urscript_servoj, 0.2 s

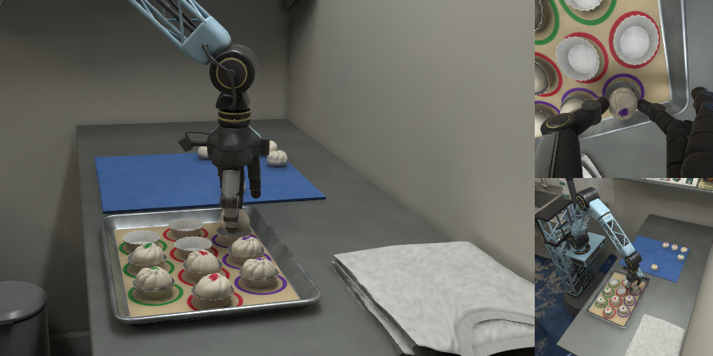R joints 16 24 -2 107 3 47 -90, 655 -179 57, 2 2 -100, 35 94 3, 45, tips 0 -36 176, 30 110 168, 0 31 178, -30 112 167. Torso joints 383. Base. Camera 367 -1397 523, 26 92 -30, 96 -27 3
servoj([0.2787, 0.4269, -0.0332, 1.8751, 0.0577, 0.8277, -1.5645])
rq_move(180)
set_thumb([0.000, -0.036, 0.176])
set_index([0.030, 0.110, 0.168])
set_middle([0.000, 0.031, 0.178])
set_ring([-0.030, 0.112, 0.167])
set_torso([0.383])
set_base([0.000, 0.000, 0.0000])

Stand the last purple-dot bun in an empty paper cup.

servoj([0.2781, 0.4419, -0.0327, 1.8833, 0.0556, 0.8035, -1.5628])
rq_move(205)
set_thumb([0.000, -0.034, 0.175])
set_index([0.030, 0.111, 0.168])
set_middle([0.000, 0.027, 0.177])
set_base([0.000, 0.000, -0.0003])
